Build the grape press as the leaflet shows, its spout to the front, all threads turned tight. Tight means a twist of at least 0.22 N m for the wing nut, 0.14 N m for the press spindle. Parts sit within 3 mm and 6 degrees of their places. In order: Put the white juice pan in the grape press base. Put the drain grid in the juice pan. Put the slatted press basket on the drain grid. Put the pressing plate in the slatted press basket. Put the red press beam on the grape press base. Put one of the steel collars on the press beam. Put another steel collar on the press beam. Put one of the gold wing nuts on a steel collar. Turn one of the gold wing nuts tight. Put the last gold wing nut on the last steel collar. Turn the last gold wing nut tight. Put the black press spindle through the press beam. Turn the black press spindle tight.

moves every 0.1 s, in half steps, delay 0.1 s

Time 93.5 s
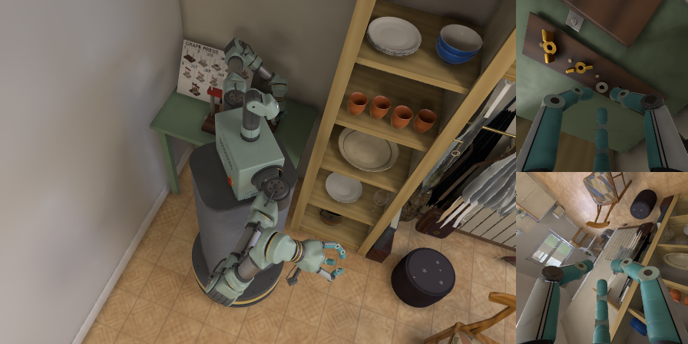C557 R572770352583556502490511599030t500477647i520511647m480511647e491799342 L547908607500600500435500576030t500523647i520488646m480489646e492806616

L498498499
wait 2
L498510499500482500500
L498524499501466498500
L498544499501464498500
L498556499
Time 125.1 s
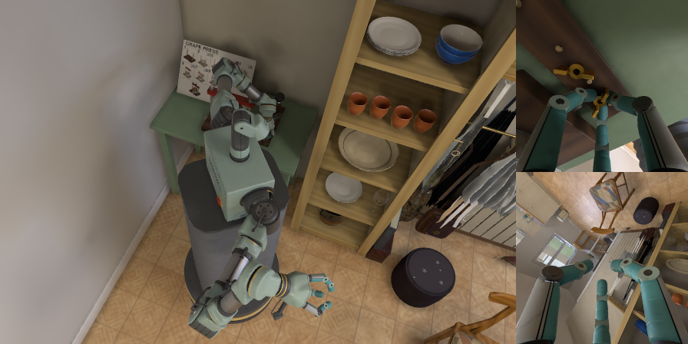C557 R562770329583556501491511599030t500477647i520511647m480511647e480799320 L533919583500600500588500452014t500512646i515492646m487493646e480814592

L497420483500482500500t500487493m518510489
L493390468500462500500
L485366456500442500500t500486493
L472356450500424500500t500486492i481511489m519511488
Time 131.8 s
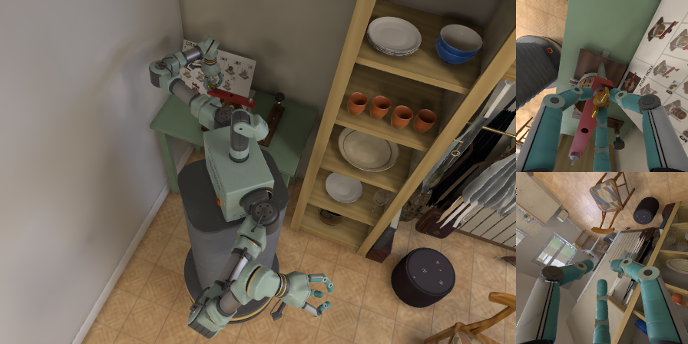C557 R561770329583556501491511599030t500477647i520511647m480511647e480799320 L463859614501600499451502587032t500523647i523487647m480488647e416795562

hold
hold
hold
L507492494
L520482485502502501500
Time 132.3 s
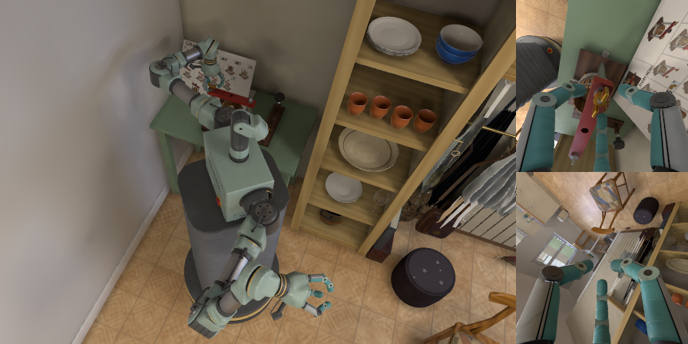C557 R561770329583556501491511599030t500477647i520511647m480511647e480799320 L463859614501600499451501587055t500536647i531482646m469482647e416795562

L536476479504506502500
L549480479504512502500
L554488469502516501500
L548494454500518500500
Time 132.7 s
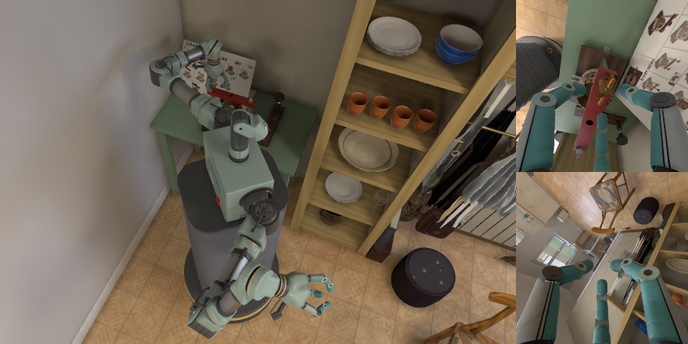C557 R561770329583556501491511599030t500477647i520511647m480511647e480799320 L468857611500600500454500589055t500536647i531482646m469482647e417794563

L525498436500520500500
L494498427500520500500e467502461
L461498436500520500500
L436498457498520499500
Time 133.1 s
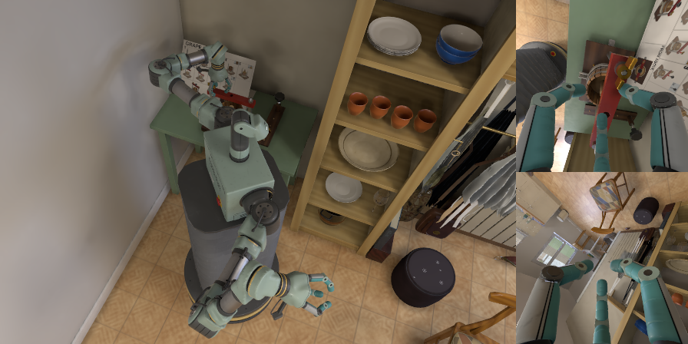C557 R561770329583556501491511599030t500477647i520511647m480511647e480799320 L472856604500600501462499592056t500537647i531482646m469482647e416793561

L425500490498520499500
L431500526500520500500t500498500
L454500554500520500500
L487500571499520502500
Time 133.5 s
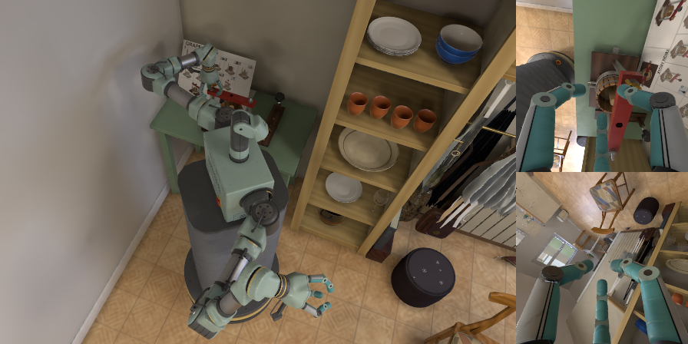C557 R561770328583556501491511599030t500477647i520511647m480511647e480799320 L461856601501600500474500596054t500534646i531482646m469482647e410792553

L523500565499522502500t500503500e537498550
L553500544500522500500
L564500509500522500500t500504501
L563498474502520501500t500504501
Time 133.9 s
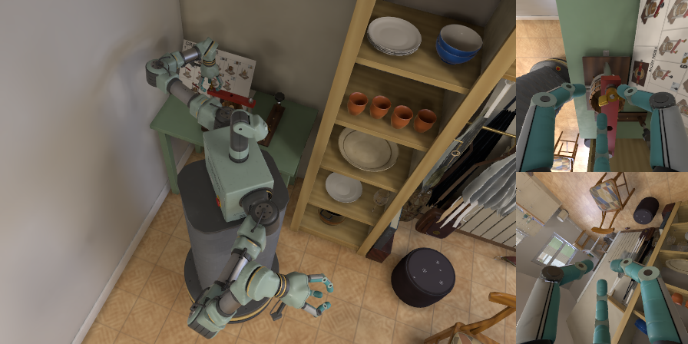C557 R561770329583556501491511599030t500477647i520511647m480511647e480799320 L463857610500600500485500599055t500535646i531482646m469482647e414791559

L539498443502522501500
L507496426500520500500
L470496431500522500500t500498499e459496446
L441498451498520499500t500496499
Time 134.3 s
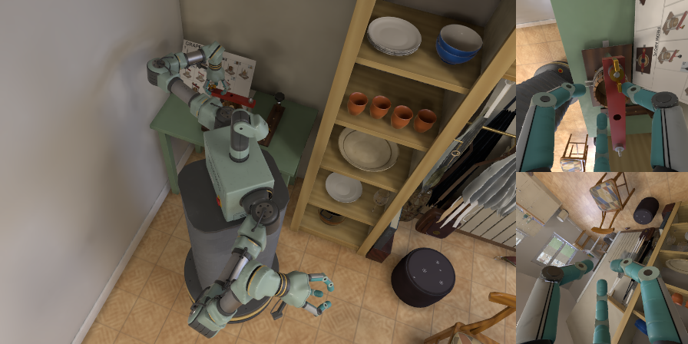C557 R561770329583556501491511599030t500477647i520511647m480511647e480799320 L468857602500600501496499600058t500540647i531482646m469482647e415790560

L426498484500520500500t500495499
L426500521500520500500t500495499
L447500553500520500500t500496500
L478500571500520500500
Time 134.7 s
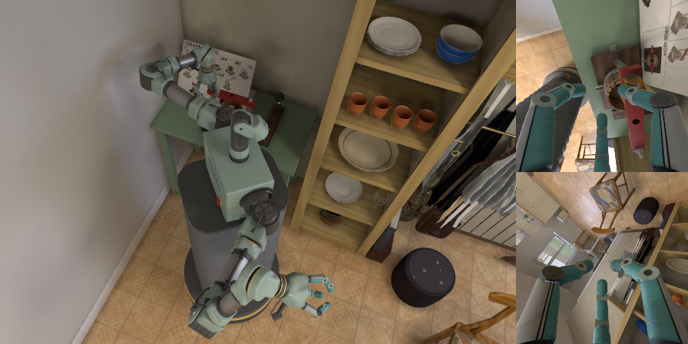C557 R561770328583556501491511599030t500477647i520511647m480511647e480799320 L458857600500600500507500600054t500535646i531482646m469482647e409789552

L515500568500520500500
L547500552500522500500t500503501e538504552
L563500520500522500500t500505501e533504544
L565500483500522500500t500506501e521510527
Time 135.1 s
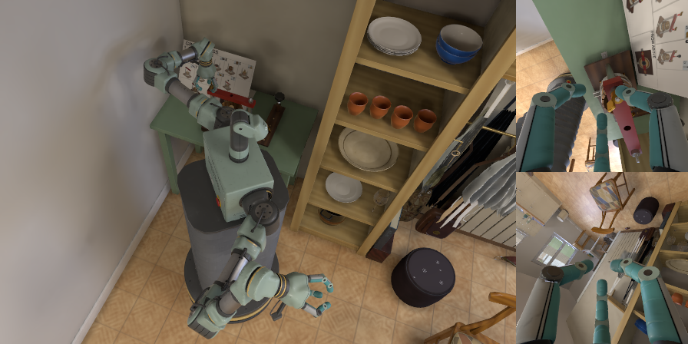C557 R561770329583556501491511599030t500477647i520511647m480511647e480799320 L459857609501600500518500598053t500532646i531482646m469482647e413788557

L547498451500522500500
L516496431500520500500t500503500
L478496433502520501500
L446498449500520500500t500499499
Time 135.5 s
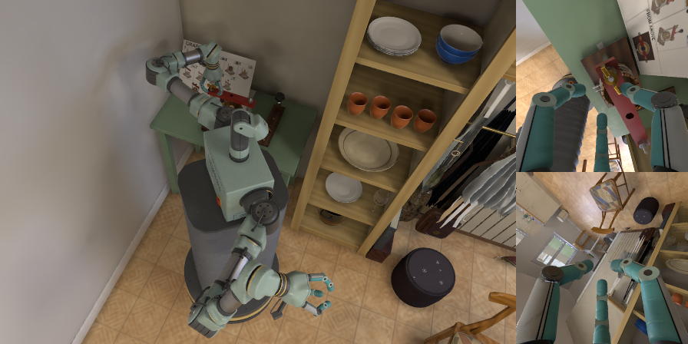C557 R561770329583556501491511599030t500477647i520511647m480511647e480799320 L466857603500600500529500596058t500540647i531482646m469482647e414788558

L428498480500522500500t500497499
L426498517500522500500t500495499e480488467
L443498549500520500500t500494499e499494497
L472500571499520502500e518500528
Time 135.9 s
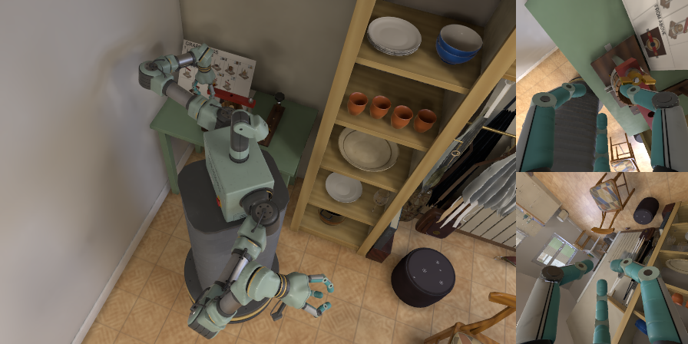C557 R561770328583556501491511599030t500477647i520511647m480511647e480799320 L457857599501600500539500592057t500539646i531482646m469482647e409786550

L506500573499520502500t500498500e534500551
L541500559499520502500t500501501
L560500527500520500500
L565500492500520500500t500504502
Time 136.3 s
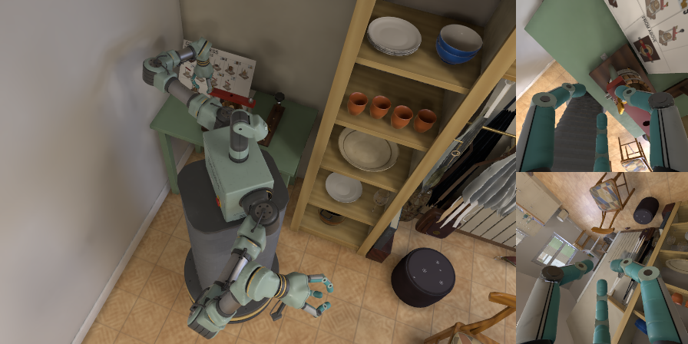C557 R561770328583556501491511599030t500477647i520511647m480511647e480799320 L455857609500600500549500587052t500531645i531482646m469482647e412786556

L551500466500520500500t500505501
L530498454500516500500
L516496470500508500500t500503500
L514496504500500500500
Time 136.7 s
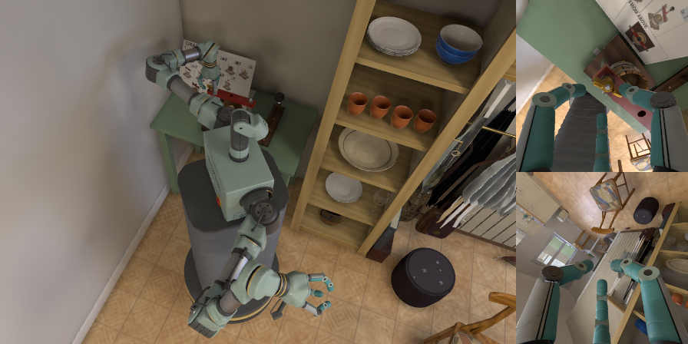C557 R561770329583556501491511599030t500477647i520511647m480511647e480799320 L463857607500600500558500581057t500538647i531482646m469482647e414785559

L509502533500486500500t500499500
L499510546500468500500t500498500e516518523
L489514539500464500500
L489510524500472500500
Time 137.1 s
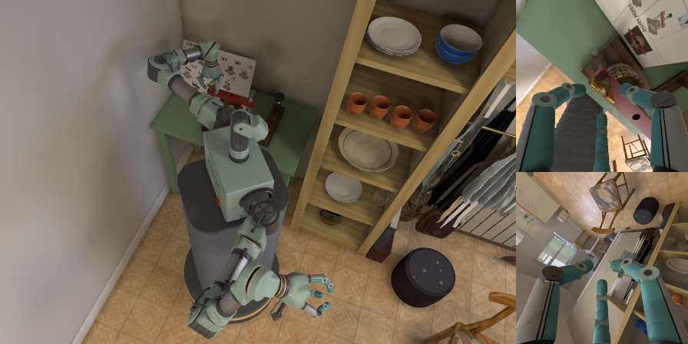C557 R561770328583556501491511599030t500477647i520511647m480511647e480799320 L464858609500600500554500584056t500537647i531482646m469482647e416786561

hold
hold
hold
hold
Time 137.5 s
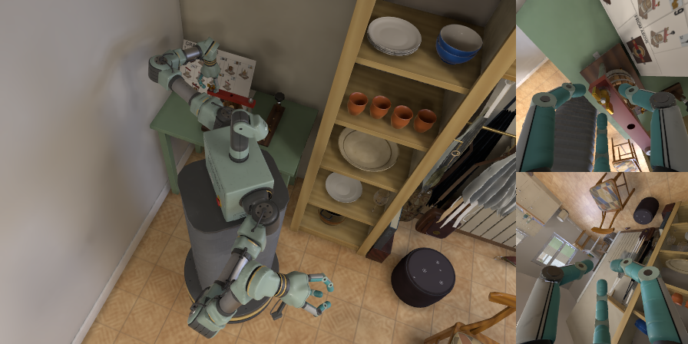C557 R561770329583556501491511599030t500477647i520511647m480511647e480799320 L462859612500600500543500590056t500537647i531482646m469482647e416788561

hold
Lt500491499i493504500m507504500
Lt500487499i490506500m510506500
Lt500487500i490506500m510506500
Lt500488500i490506500m511506500
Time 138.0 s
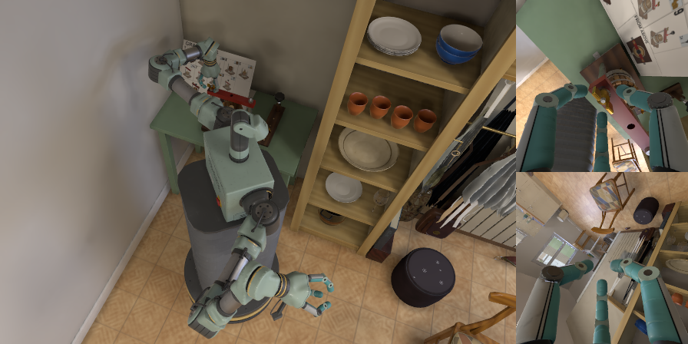C557 R561770329583556501491511599030t500477647i520511647m480511647e480799320 L463859612500600500543500590045t500530646i526485647m474485647e416788561

Lt500489500i490506500m511506500
Lt500497498i495503498m505503498
Lt500489495i485509492m514509492
Lt500480488i476514483m523513483
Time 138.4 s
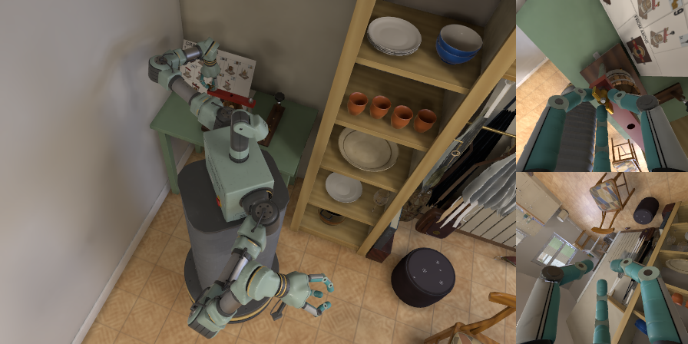C557 R561770329583556501491511599030t500477647i520511647m480511647e480799320 L463859612500600500543500590021t500519647i516490647m485491647e416788561

Lt500475486i472517479m527515480
Li477516482m523513483
L500502500500508500500t500484491i479514484m520512485
L500502500500522500500t500483490i478514483m521513483
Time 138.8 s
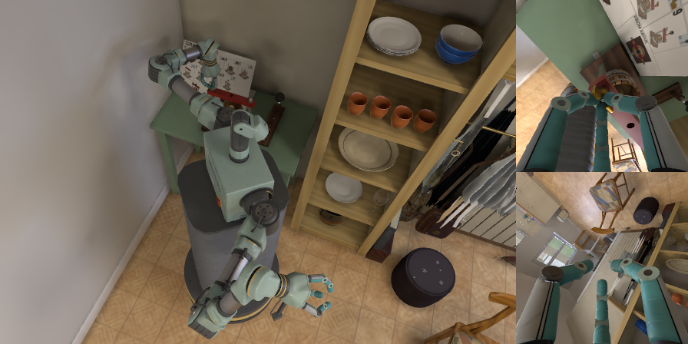C557 R561770328583556501491511599030t500477647i520511647m480511647e480799320 L463859612500600500543500590007t500512643i509493643m491495643e416788561

L500502500500538500500t500482490i478515482m522513483
L500502500500548500500t500482489i478515482m523513482
L502502501499552502500
L502502501499552502500e505492504
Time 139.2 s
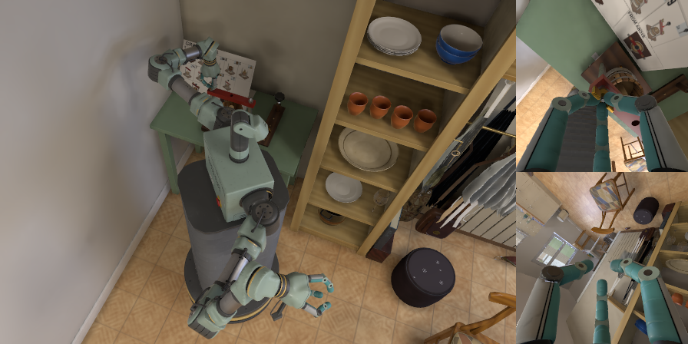C557 R561770328583556501491511599030t500477647i520511647m480511647e480799320 L462859612501600500556499583007t500512643i509493643m491495643e416786561

L502502501499552502500
L502502501500554500500
L502502501500554500500
L502502501500554500500
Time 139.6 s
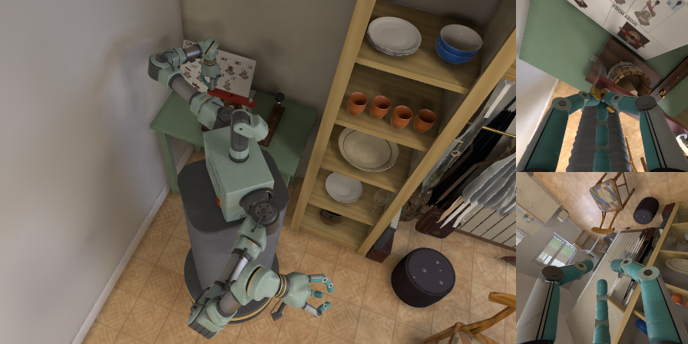C557 R561770328583556501491511599030t500477647i520511647m480511647e480799320 L462859612500600500576500565007t500512643i508493643m490495643e417785562

L502502501500554500500e502496501
L502502501500554500500
L502502501500554500500
L502502501500554500500
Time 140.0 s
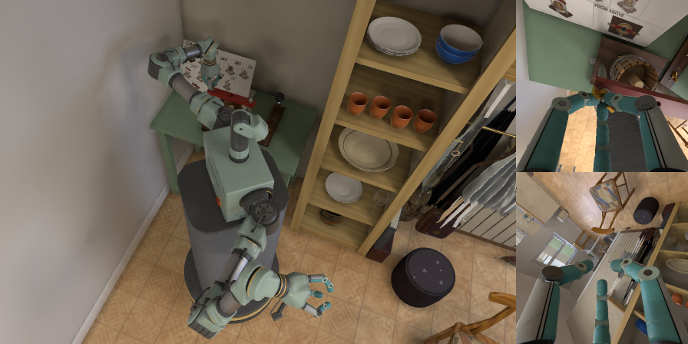C557 R561770328583556501491511599030t500477647i520511647m480511647e480799320 L462859613500600500590500544007t500512643i508493643m490495643e417783562

L502502501500554500500
L504502502502554501500
L504502502502554501500e505496504
L504502502502554501500
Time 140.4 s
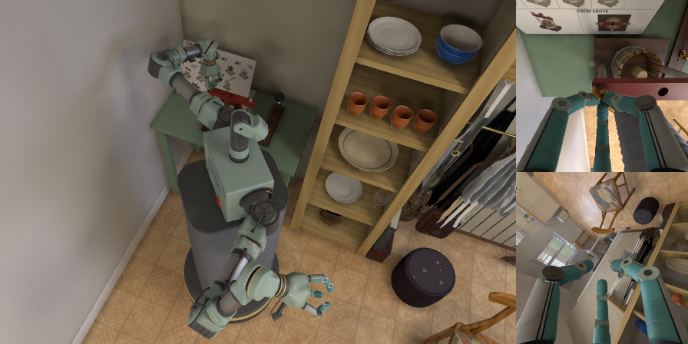C557 R561770328583556501491511599030t500477647i520511647m480511647e480799320 L462859613500600500599500514007t500512643i508492643m490496643e418782562

L504502502499554502500
L504502502499554502500
L504504500499554502500
L504504500500554500500e502496501
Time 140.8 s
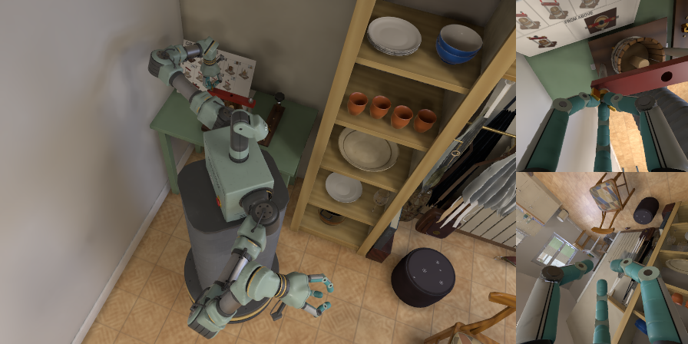C557 R561770328583556501491511599030t500477647i520511647m480511647e480799320 L462859613500600500599500486007t500512643i506492643m489497643e418781562

L504504500500554500500
L504504500500554500500
L504504500500556500500
L504504500500556500500
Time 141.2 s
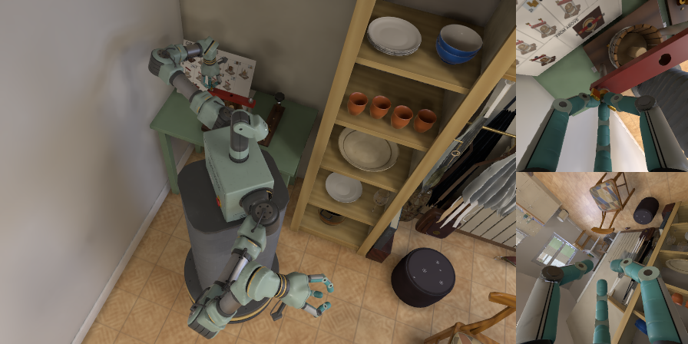C557 R561770328583556501491511599030t500477647i520511647m480511647e480799320 L462859613500600500592500460007t500512643i506491643m489497643e419780562

L504504500499550502500e503500503
L504504500499540502500
L503504497499530502500
L503504497500524500500
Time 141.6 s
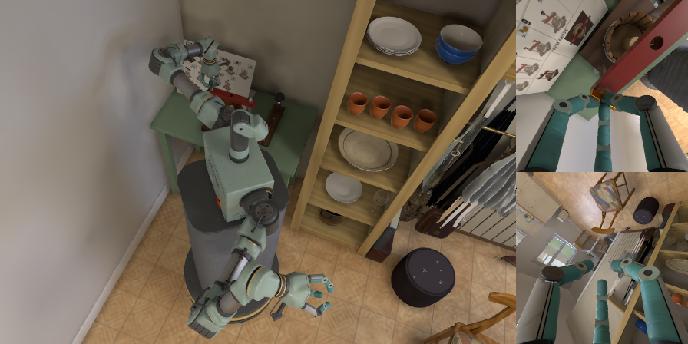C557 R561770328583556501491511599030t500477647i520511647m480511647e480799320 L462859614500600500578500438007t500512643i505490643m488498643e419779563

L503504497500520500500
L503504497500520500500
L503504499500520500500
L503504499501520503500
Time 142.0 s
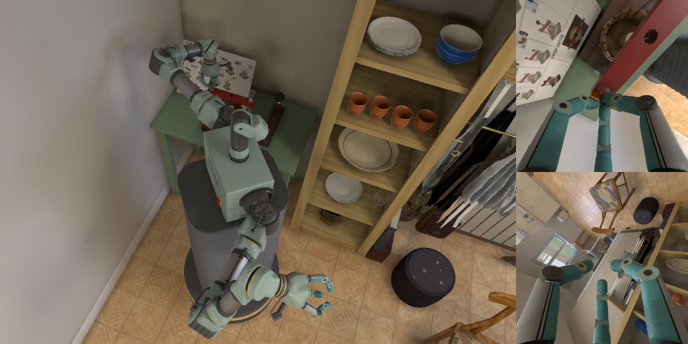C557 R561770329583556501491511599030t500477647i520511647m480511647e480799320 L462859614500600500571500430008t500512643i503489642m488498643e419779563

L503504499501520503500
L503504497501520503500
L503504499500520500500
L501504498500520500500
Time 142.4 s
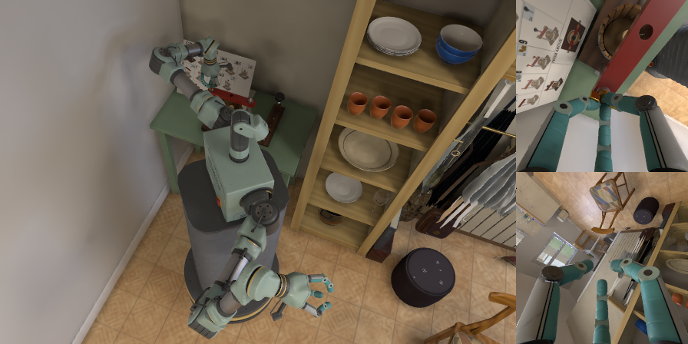C557 R561770328583556501491511599030t500477647i520511647m480511647e480799320 L462859614500600500564500423008t500512643i502489642m487499643e420778563

L501504498500520500500
L501504498501520503500
L501504498501520503500
L501504498501520503500
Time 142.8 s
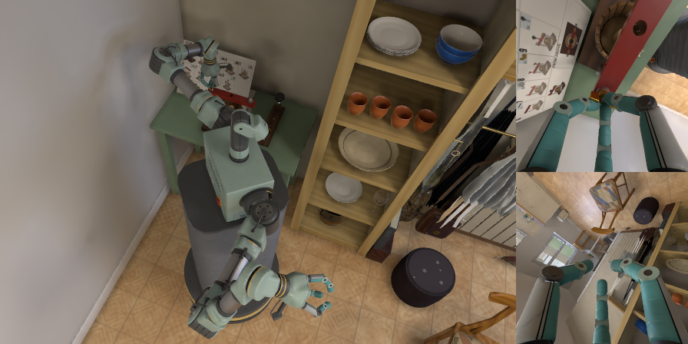C557 R561770329583556501491511599030t500477647i520511647m480511647e480799320 L463859614500600500557500418008t500512643i501488641m487499643e420778563

L501504498500522500500
L501504498500522500500
L501504498500520500500
L501504498501520503500
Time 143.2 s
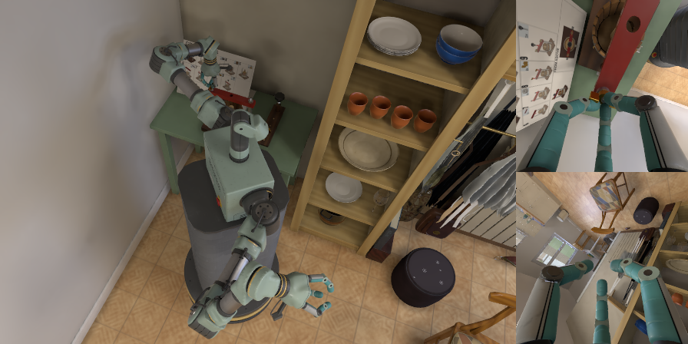C557 R561770329583556501491511599030t500477647i520511647m480511647e480799320 L463859614500600500550500413008t500512643i501488641m487499643e420777563

L500498500500498500500
Li493514491
hold
hold
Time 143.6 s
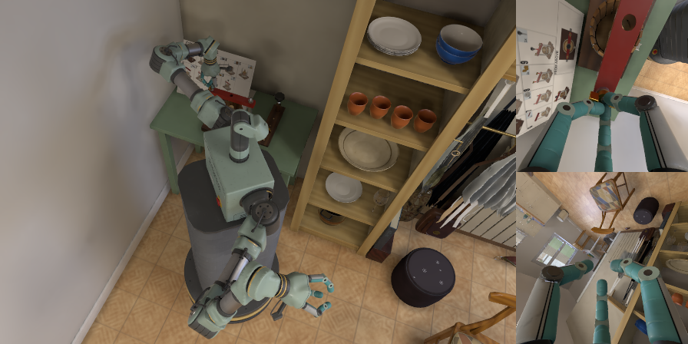C557 R561770329583556501491511599030t500477647i520511647m480511647e480799320 L463859614500600500547500411006t500512643i495493637m488499643e420777563

L502498501
Lt500483490i492510492m524510483
Lt500494496i502503499m513504491
Lt500513502i520492507m493492501
Lt500521503i533485509m480485503
Lt500525504i535484510m478483504
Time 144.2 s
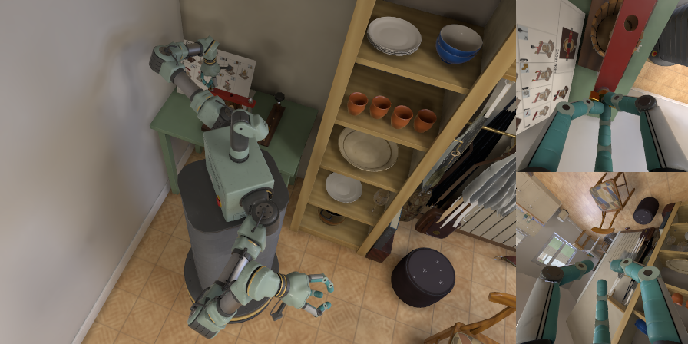C557 R561770329583556501491511599030t500477647i520511647m480511647e480799320 L462859614501600500548500412007t500513643i497492637m488499642e420777563

Lt500520502i535486506m483487503
Lt500509501i526497502
Li508503500
L503492497500498500500t500499500i498505500
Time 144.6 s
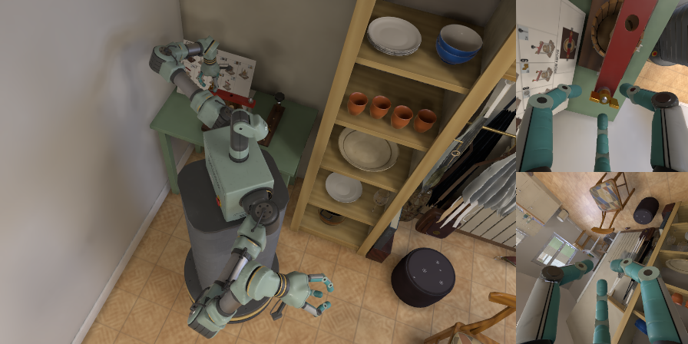C557 R561770329583556501491511599030t500477647i520511647m480511647e480799320 L462859614501600500548500412060t500538646i532476647m468483646e420777563

L511474496500494500500i493504500
L525454494500484500500
L566440486499462502500i497501500e519486515
L609440477498438504500e538496537
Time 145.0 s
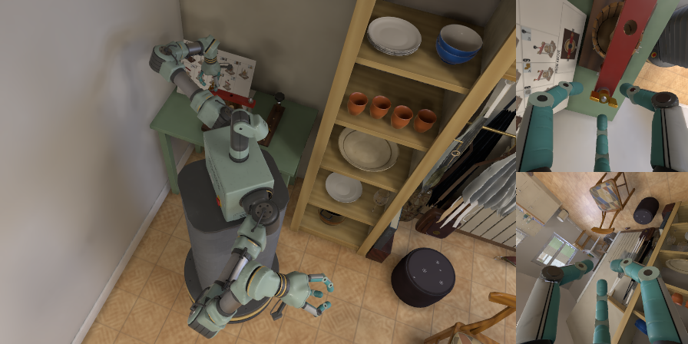C557 R561770329583556501491511599030t500477647i520511647m480511647e480799320 L464856614501600500550500413061t500538647i535481647m467481646e420775563

L650452470500420504500e560512561
L672470466500410504500e579528578
L681484464500408504500e594546587
L682496462500408504500e610562592
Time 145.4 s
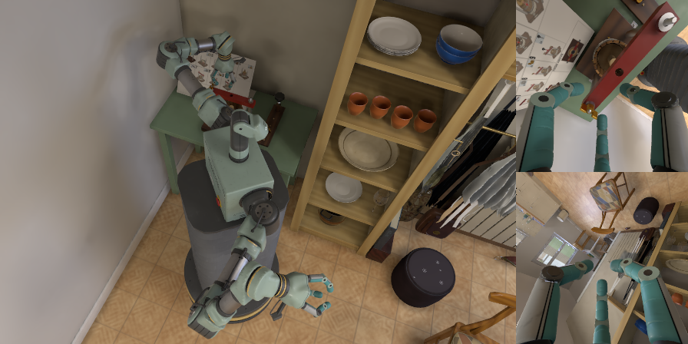C557 R561770329583556501491511599030t500477647i520511647m480511647e480799320 L483848610499600500577501437060t500538647i533481647m467481646e428776570

L680512461500412504500
L678528462503414503500
L671552464503418503500
L659576465503422503500
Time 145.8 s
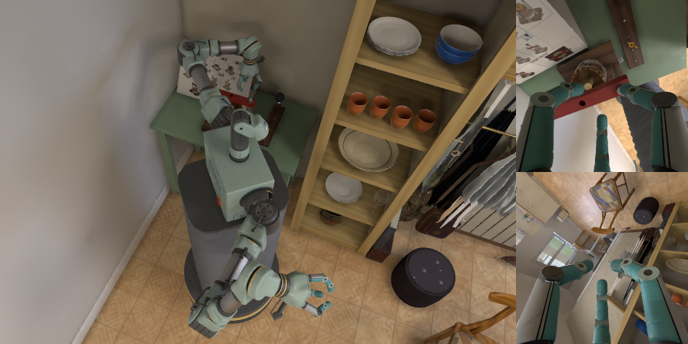C557 R561770329583556501491511599030t500477647i520511647m480511647e480799320 L510849604496600499598503479060t500538647i533481647m467481646e446786584

L639606469503430503500
L617630474503440503500
L591652480504452502500
L564666485502464501500
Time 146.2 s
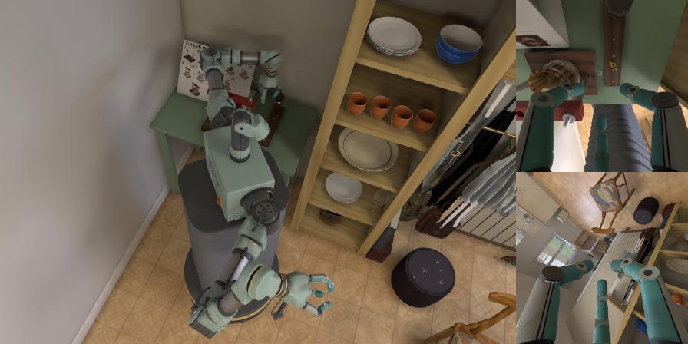C557 R562770329583556501491511599030t500477647i520511647m480511647e480799320 L534864600494600498598506518060t500538647i533481647m467481646e467802592

L540670490503476499500
L523662493501486498500
L509636495
L503606497
